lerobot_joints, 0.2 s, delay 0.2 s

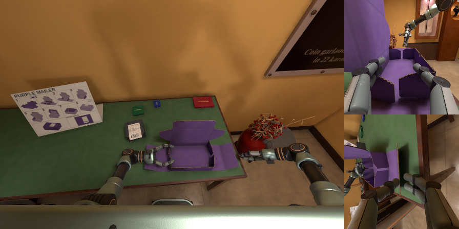R joints -1 43 59 96 -80 56, 390 -415 74, 19 72 -67, 1 -68 -73, 7, tips 0 -12 145, 12 12 146, -12 12 146. L joints 6 0 50 91 -86 -39, 390 7 86, 6 -100 -3, -99 -6 -9, 63, tips 0 34 149, 12 -43 152, -12 -50 151. Torso joints 883. Base. Head 0 53. Camera 126 -2 816, 60 0 -80, 0 -100 0
{"right_j1.pos": -1.4, "right_j2.pos": 42.7, "right_j3.pos": 58.9, "right_j4.pos": 96.3, "right_j5.pos": -80.0, "right_j6.pos": 56.4, "right_grip.pos": 6, "right_thumb_x.pos": 0.0, "right_thumb_y.pos": -12.2, "right_thumb_z.pos": 145.0, "right_index_x.pos": 11.5, "right_index_y.pos": 12.1, "right_index_z.pos": 146.4, "right_middle_x.pos": -11.5, "right_middle_y.pos": 12.5, "right_middle_z.pos": 146.2, "left_j1.pos": 5.5, "left_j2.pos": 0.4, "left_j3.pos": 50.1, "left_j4.pos": 91.0, "left_j5.pos": -86.3, "left_j6.pos": -39.3, "left_grip.pos": 50, "left_thumb_x.pos": 0.0, "left_thumb_y.pos": 33.8, "left_thumb_z.pos": 149.1, "left_index_x.pos": 11.5, "left_index_y.pos": -43.4, "left_index_z.pos": 152.0, "left_middle_x.pos": -11.5, "left_middle_y.pos": -50.0, "left_middle_z.pos": 151.5, "t1.pos": 883.0, "forward.pos": 0.0, "left.pos": 0.0, "turn_left.pos": 0.0, "pan.pos": 0.1, "tilt.pos": 52.9}

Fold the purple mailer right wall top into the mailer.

{"right_j1.pos": 9.8, "right_j2.pos": 35.5, "right_j3.pos": 38.6, "right_j4.pos": 88.2, "right_j5.pos": -83.4, "right_j6.pos": 45.4, "right_grip.pos": 0, "right_thumb_x.pos": 0.0, "right_thumb_y.pos": -5.1, "right_thumb_z.pos": 145.3, "right_index_x.pos": 11.5, "right_index_y.pos": 4.5, "right_index_z.pos": 146.9, "right_middle_x.pos": -11.5, "right_middle_y.pos": 5.3, "right_middle_z.pos": 146.4, "left_j1.pos": 6.1, "left_j2.pos": 0.3, "left_j3.pos": 48.5, "left_j4.pos": 90.5, "left_j5.pos": -86.3, "left_j6.pos": -40.4, "left_grip.pos": 67, "left_thumb_x.pos": 0.0, "left_thumb_y.pos": 50.8, "left_thumb_z.pos": 148.2, "left_index_x.pos": 11.5, "left_index_y.pos": -53.2, "left_index_z.pos": 149.2, "left_middle_x.pos": -11.5, "left_middle_y.pos": -53.4, "left_middle_z.pos": 149.1, "t1.pos": 882.9, "forward.pos": -0.1, "left.pos": 0.0, "turn_left.pos": 0.0, "pan.pos": 0.1, "tilt.pos": 52.9}
